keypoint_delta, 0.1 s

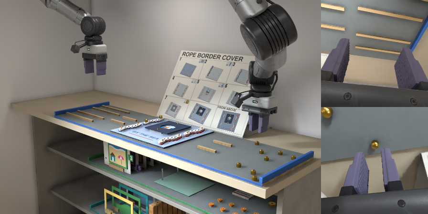R 308 349 1223, 0 100 0, -70 0 71, 22. L -257 217 1573, 0 100 0, -70 0 71, 67. Base. Camera 415, 0 22 97, 100 0 0

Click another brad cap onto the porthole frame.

R499514500501499500501499500 B500500500
